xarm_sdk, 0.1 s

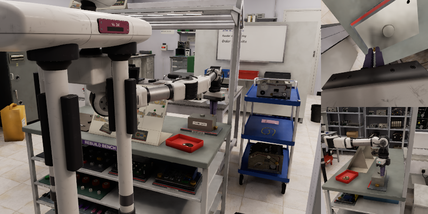R 875 -277 106, 0 -1 -100, 28 96 -1, 8. Base. Camera -595 -588 514, 89 38 -25, 40 -92 1
arm.set_servo_cartesian([874.5, -277.1, 106.1, -179.6, 0.2, 163.5])
arm.set_gripper_position(58)
base.move(0.0, 0.0, 0.0)

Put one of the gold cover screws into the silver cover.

arm.set_servo_cartesian([874.5, -277.2, 100.4, -179.6, 0.2, 163.5])
arm.set_gripper_position(1)
